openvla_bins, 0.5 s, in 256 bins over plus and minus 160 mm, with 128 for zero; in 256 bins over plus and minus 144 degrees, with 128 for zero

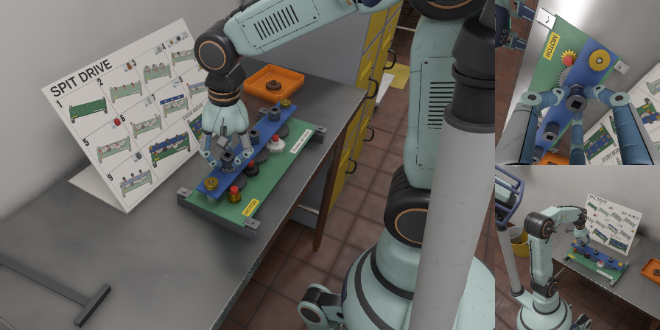R -44 -13 810, 0 74 67, -86 -34 37, 25, tips 0 -21 146, 17 9 146, -19 11 146. Base. Camera 1499, 1 -75 -67

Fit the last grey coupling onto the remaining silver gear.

128 132 131 128 128 128 19 128 132 125 124 126 124 133 125 124 128 128 128
